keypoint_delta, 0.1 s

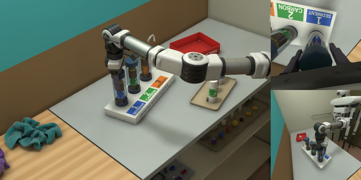R -146 937 1358, 0 100 1, -14 1 -99, 70. Base. Camera 1949, -5 59 81, 100 8 0

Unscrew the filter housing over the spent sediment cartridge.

R500499500530501490470500510 B500500500
